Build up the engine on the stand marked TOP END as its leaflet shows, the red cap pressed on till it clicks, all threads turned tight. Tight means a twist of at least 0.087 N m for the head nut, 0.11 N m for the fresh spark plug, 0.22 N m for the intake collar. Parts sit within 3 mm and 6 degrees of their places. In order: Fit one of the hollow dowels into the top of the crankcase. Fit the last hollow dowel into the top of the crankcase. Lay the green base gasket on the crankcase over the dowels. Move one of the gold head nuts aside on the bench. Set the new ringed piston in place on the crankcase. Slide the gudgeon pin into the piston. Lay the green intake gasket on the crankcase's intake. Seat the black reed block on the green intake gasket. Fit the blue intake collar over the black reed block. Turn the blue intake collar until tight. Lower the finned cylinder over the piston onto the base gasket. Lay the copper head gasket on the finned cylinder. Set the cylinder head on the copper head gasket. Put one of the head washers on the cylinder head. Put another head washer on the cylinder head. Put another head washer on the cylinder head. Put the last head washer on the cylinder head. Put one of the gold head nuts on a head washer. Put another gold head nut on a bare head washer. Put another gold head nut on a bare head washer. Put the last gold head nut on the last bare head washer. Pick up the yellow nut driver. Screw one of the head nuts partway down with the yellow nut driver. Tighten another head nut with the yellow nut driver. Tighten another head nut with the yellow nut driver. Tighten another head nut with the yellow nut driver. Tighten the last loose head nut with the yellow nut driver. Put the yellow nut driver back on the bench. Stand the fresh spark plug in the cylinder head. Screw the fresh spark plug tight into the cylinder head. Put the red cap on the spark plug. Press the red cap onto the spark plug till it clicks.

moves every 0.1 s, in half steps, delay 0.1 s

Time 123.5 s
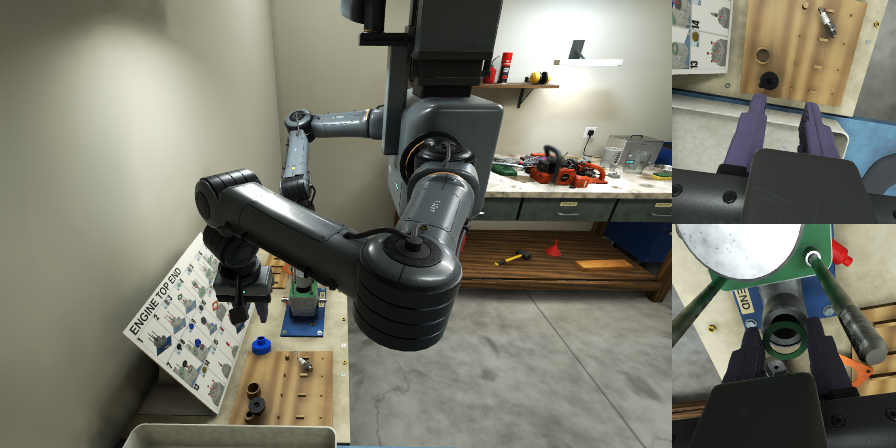C528 R475667479501600500400501502037e470561543 L458622377500597526600500498030e516555316

R500514494
hold
hold
hold
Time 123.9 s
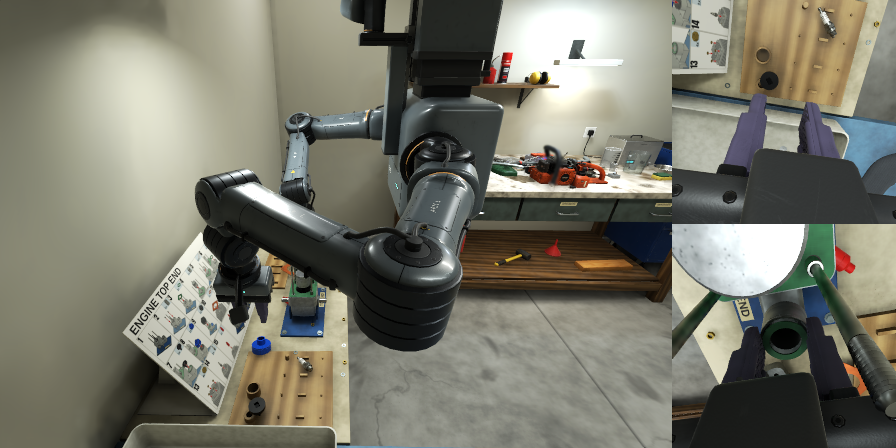C528 R475670478500600498400500502037e470563543 L458622377500597526600500498030e516555316

R500504500
R500506500
hold
hold
hold
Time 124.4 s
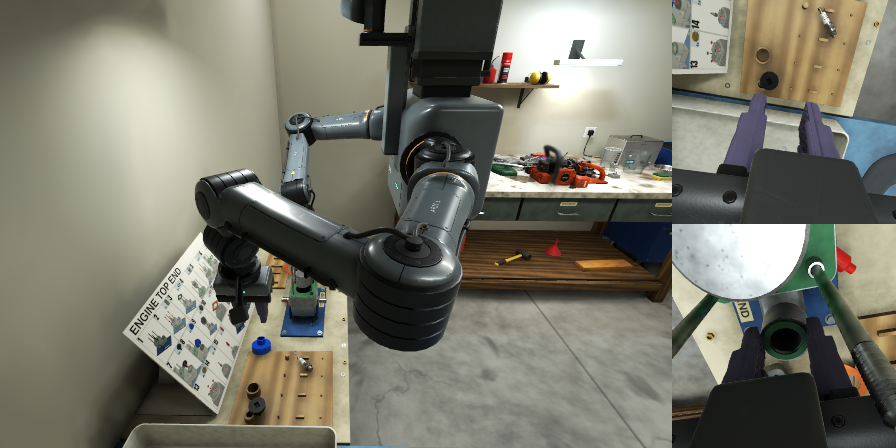C528 R475670478500600498400500502037e470563542 L458622377500597526600500498030e516555316

R500500500500500500509
hold
hold
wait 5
R499488501 L500514500499498499526
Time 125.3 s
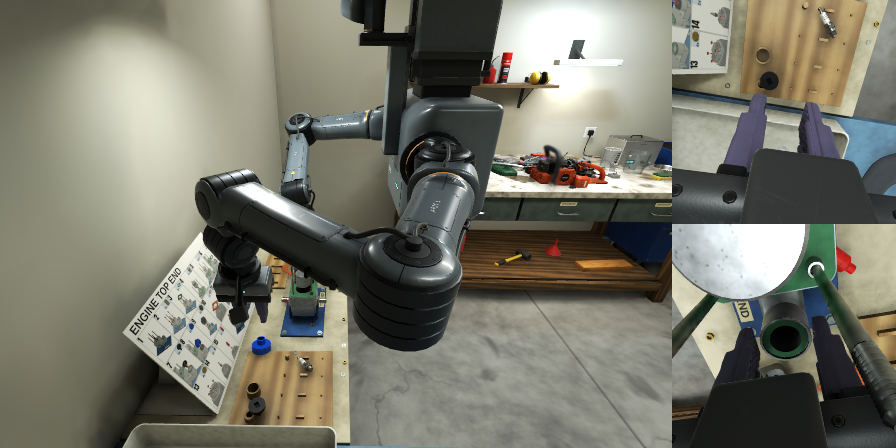C528 R475670478500600498400500502046e470563542 L458622377500597526600500498030e516555316

R499474507 L499530499497494497500e493498502
R494462527497500500500 L496550499494490497500e489494503
R490454546494500500500 L493568496490488499500e486504509
R486448567492500500500 L494588494489484497500e476518510
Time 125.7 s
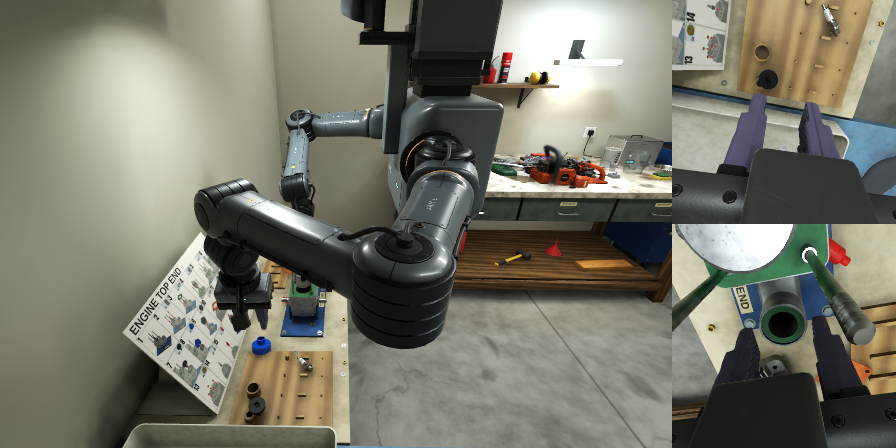C528 R474665480500600498400500502046e471560546 L458628377501597523600499502030e515554317

R482442577490500499500 L493600493487480496500e472524515
R482440582490500499500 L493606493486480498500
R484440581492500500500 L493606493486480498500
R484440581492500500500e580464590 L493606493486478500500
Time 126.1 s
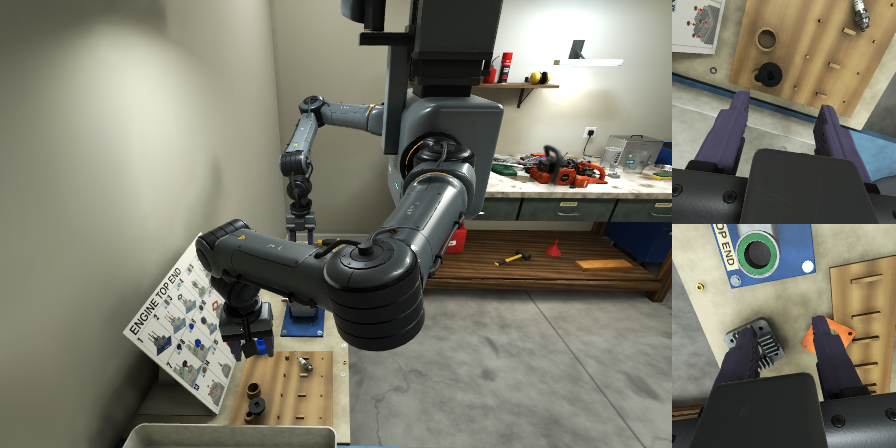C528 R470653497500600491400500502046e482551568 L456649375501599514599497516056e508560320

R481440581489500500500e585466579 L493602493486480500500
R482440582489500500500e591478573 L494592494487482499500
R482440582492500500500e585486559 L494576494489486500500
R482440580492500500500 L497554494493490502500
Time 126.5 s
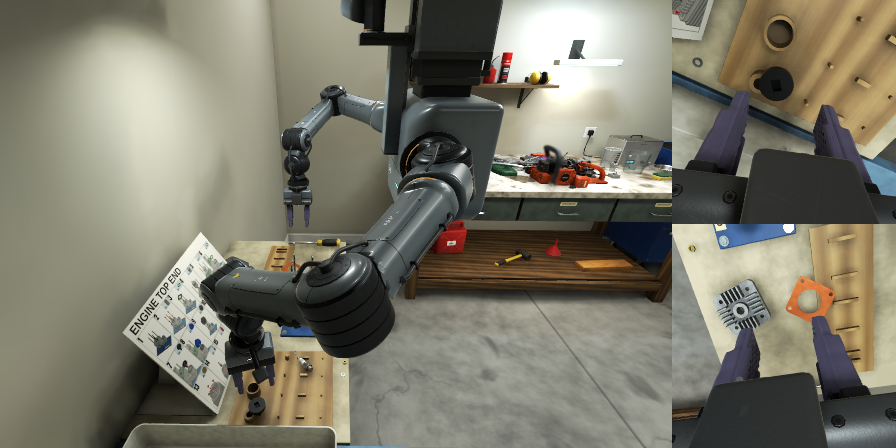C528 R466639515500599483400500502046e501544586 L454671374500600504595498531056e501568326

R481440578492500500500 L497532497496492502500
R485448571493500499500 L497516497
R487456560493500499500
R488468541494500500500
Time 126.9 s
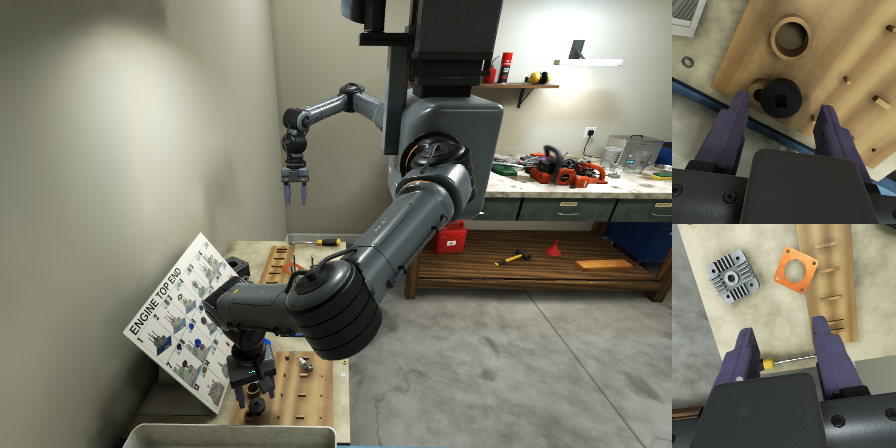C528 R463627532500597477400500502046e517543595 L454680373500600500593500537056e499573328

R494480527
R496492513
hold
hold
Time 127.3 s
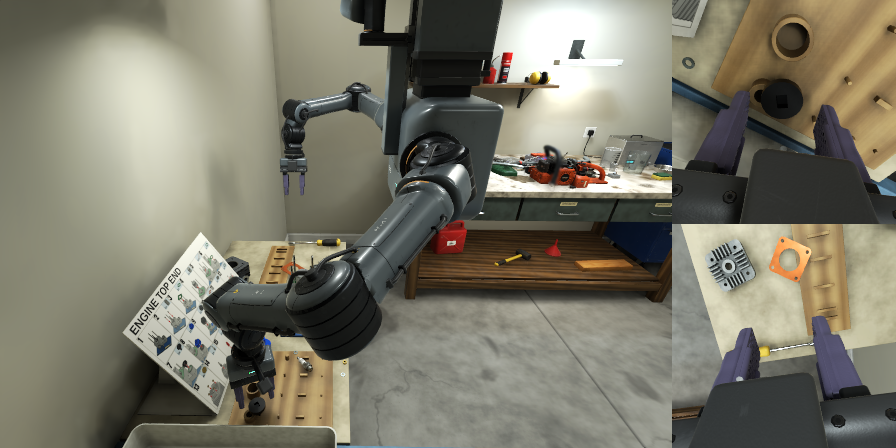C528 R461622538500597474400500502046e522544597 L454680373500600500593500537056e499573328

hold
L500510500
L500518497
L500522497
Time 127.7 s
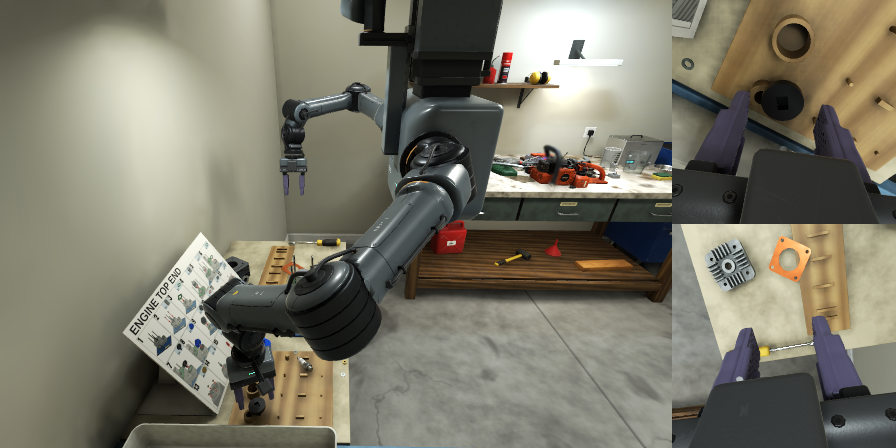C528 R461622538500597474400500502046e521544597 L454681373500600500593500536056e498573329

L500520497
L500520500
L500516500
L500508500
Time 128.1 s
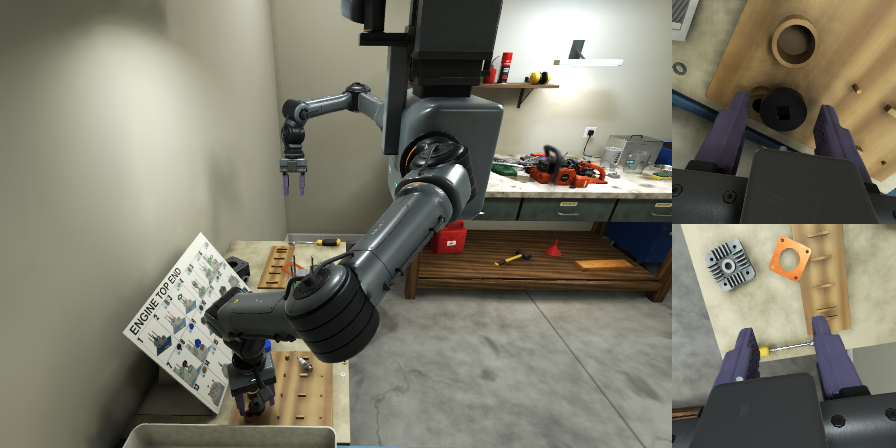C528 R461622538500597474400500502046e521544597 L454686373500600500593500537056e498575330

hold
hold
L500500500500500500476
hold
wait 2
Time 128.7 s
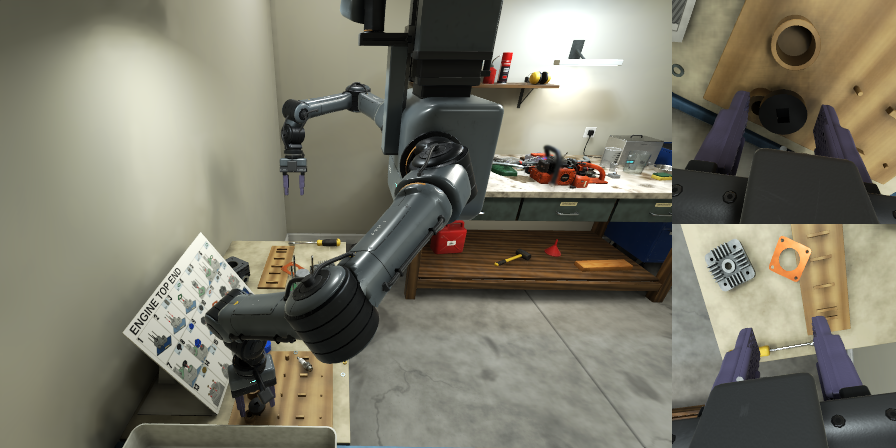C528 R461622538500597474400500502046e521544597 L454686373500600500593500536056e498576330

hold
hold
hold
L500500500500500500493
hold
L500500500500500500504
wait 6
L500486500
L500472503
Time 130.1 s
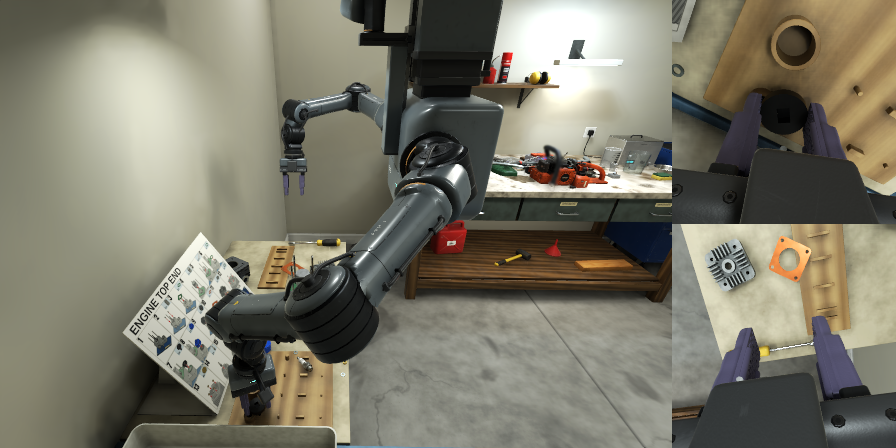C528 R461622538500597474400500502046e521544597 L454686373500600500593500536037e498576330

L502460507500502500500
L505454518500506500500
L508452541500512500500
L511452566500520500500
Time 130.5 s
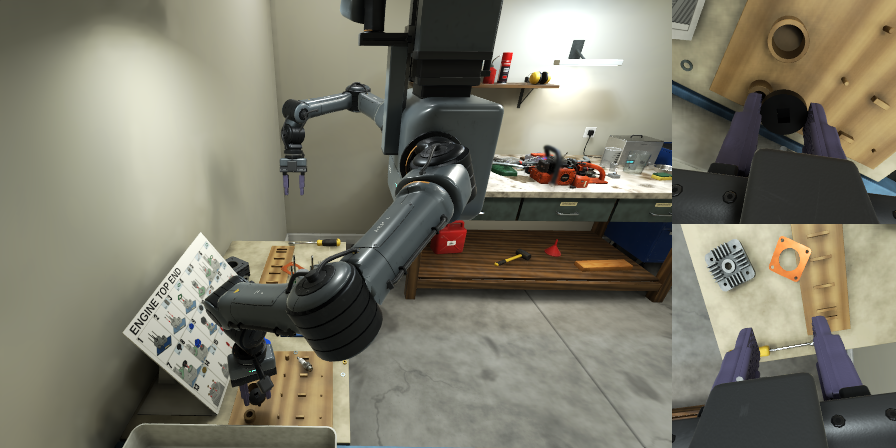C528 R461622538500597474400500502046e521544597 L454678375500600500594500535037e499572328

L516448582499524499500
L518444586500526497500
L518442589501528499500e451474539
L518442589500528500500e440452551
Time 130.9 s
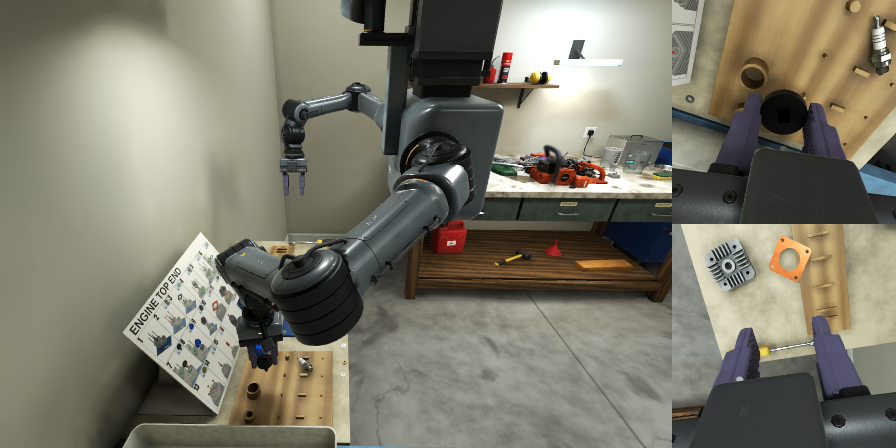C528 R461622538500597474400500502046e521544597 L457667391500600500598500518037e492570333

L518442589500526500500e436434561
L518442589501526499500e438426571
Re500502500 L518442589501526499500e447430573
L518444589500526500500e454436575
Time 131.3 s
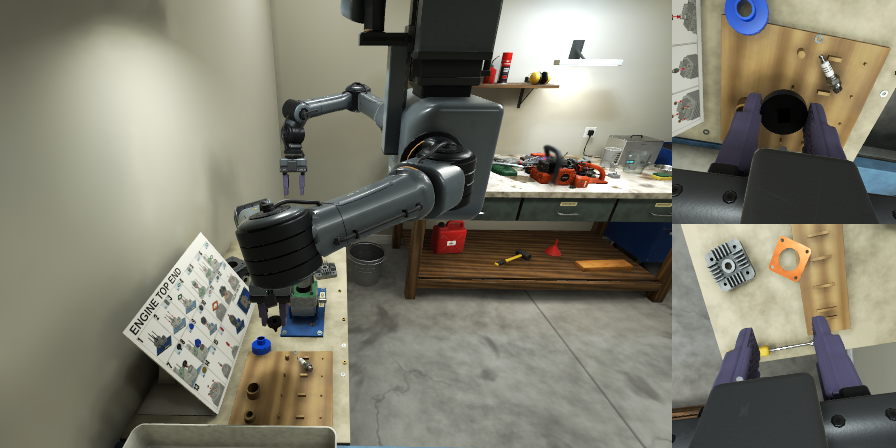C528 R461622538500597474400500502046e521543597 L461654411500600500600500497037e479557346

L518444589500528500500e461438579
Re503494500 L518442589499528499500e465444583
L518442589500526500500e475436587
L518442589501526499500e484440584
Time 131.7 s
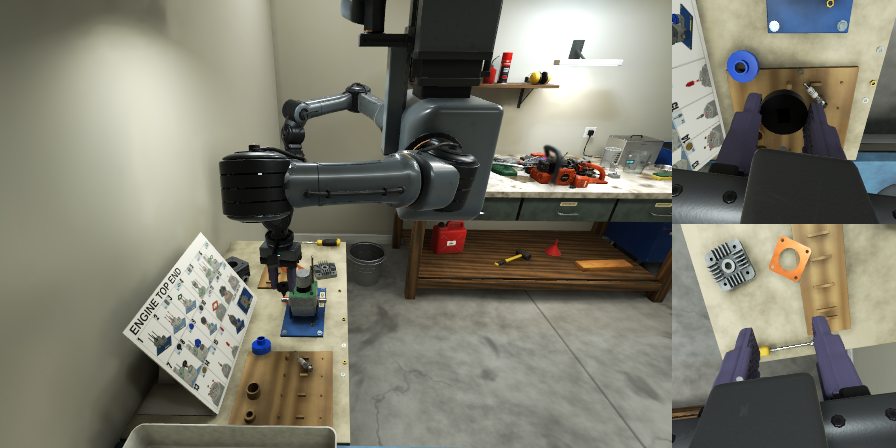C528 R461622538500597474400500502046e521543597 L465641430500600500597500477037e470544363

L516442587501526499500e491448582
L518442589501528499500e499438585
L519444590500530500500e505440588
L518450592500532500500e506458586
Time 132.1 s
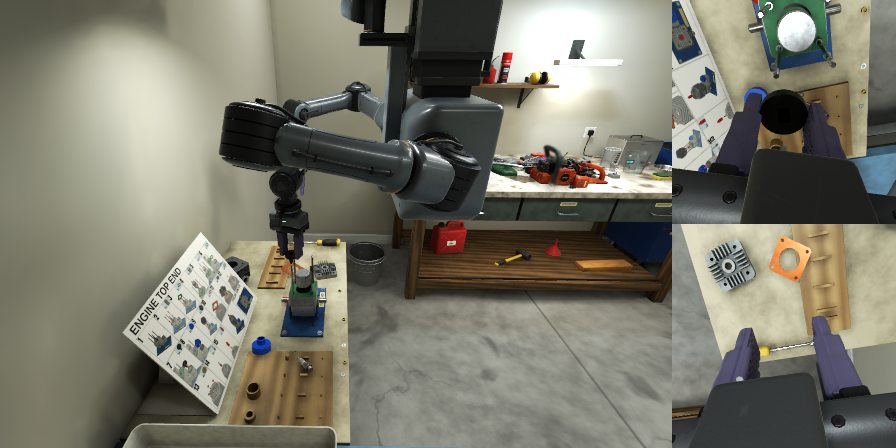C528 R461622538500597474400500502046e521543597 L469628450500600500590500457037e468530382

L519462596500542500500e508472588
L518482597500556500500e509484592
L518526583501572499500e508506588
L513566562503582500500e499534571
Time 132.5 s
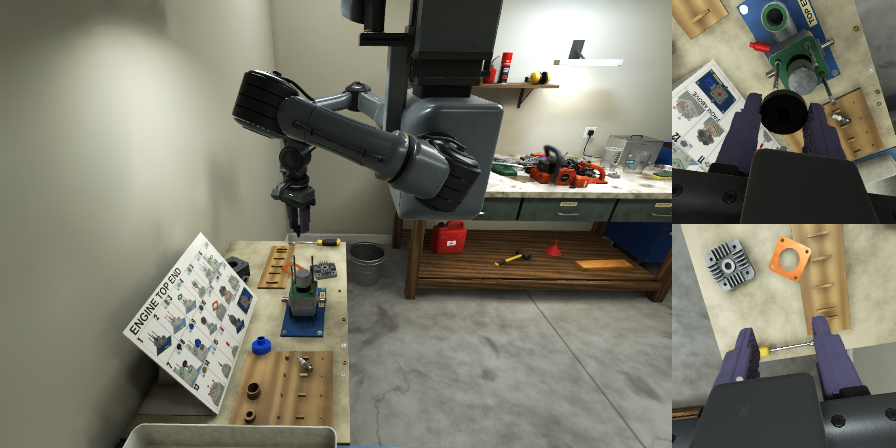C528 R461622538500597474400500502046e521543597 L473620470500600499572499430037e470523402

L506592534501580501500e493552551
L502604513501572501500e492552537
L500606500501564501500
L499600499501560501500
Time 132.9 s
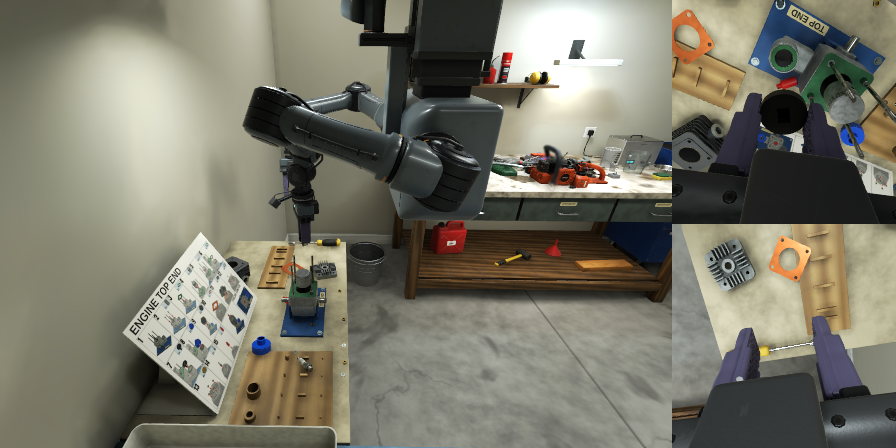C528 R461622538500597474400500502046e521543597 L475638480500600500520500402037e469532416

L499586499500552500500
L500568500500542500500e496554513
L501548499500530500500e493550499
L500530497500518500500e494534494
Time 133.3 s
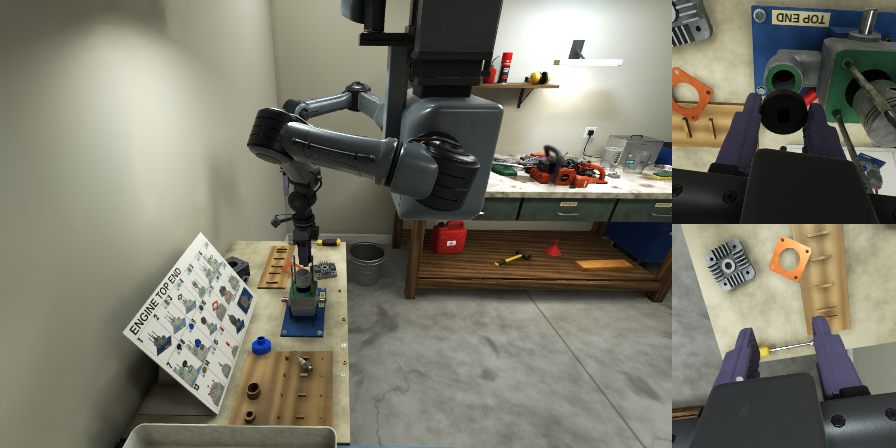C528 R461622538500597474400500502046e521543597 L475657480500600500481500402037e468543421

L499514499501508501500
hold
hold
hold
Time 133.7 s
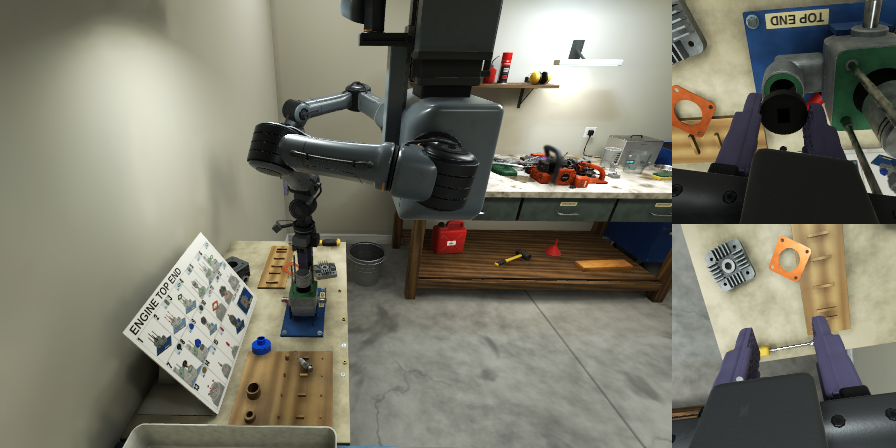C528 R461622538500597474400500502046e521543597 L475662479500600500473500404037e468548420

L499510501499500499500e500514503
L500522503e497528500
L500526503e499536499
L500526500e497534500
